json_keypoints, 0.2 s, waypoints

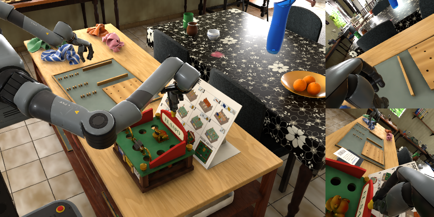R 589 -338 242, 0 0 -100, 35 94 0, 0, tips 16 40 123, 24 49 125, 6 48 124, -13 41 63. L 540 391 176, 0 0 -100, -96 -26 -1, 21, tips 17 -28 124, 25 -66 124, 6 -66 125, -13 -41 66. Base. Camera -54 -1170 983, 47 66 -58, 81 -58 -1
{"right": {"points": [589.1, -338.1, 361.7, 585.6, -347.6, 241.7, 592.6, -328.8, 241.7], "thumb": [16.3, 39.7, 123.3], "index": [23.7, 49.4, 124.5], "middle": [5.6, 48.1, 123.7], "ring": [-13.3, 41.0, 62.8]}, "left": {"points": [539.3, 390.6, 295.6, 520.1, 385.7, 175.5, 559.6, 396.5, 175.7], "thumb": [16.7, -28.1, 123.5], "index": [25.2, -65.5, 124.4], "middle": [5.6, -65.6, 124.8], "ring": [-13.1, -40.6, 66.2]}, "base": [0.0, 0.0, 0.000]}

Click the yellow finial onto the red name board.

{"right": {"points": [589.6, -337.8, 363.0, 583.2, -354.8, 243.0, 595.9, -320.8, 243.0], "thumb": [16.3, 24.2, 124.3], "index": [25.2, 68.0, 126.5], "middle": [5.6, 67.1, 125.6], "ring": [-13.2, 40.0, 65.4]}, "left": {"points": [539.6, 390.8, 295.1, 520.4, 385.9, 175.0, 559.7, 396.6, 175.2], "thumb": [16.8, -27.7, 123.5], "index": [25.6, -64.9, 124.4], "middle": [5.6, -65.7, 124.8], "ring": [-13.2, -40.6, 66.3]}}
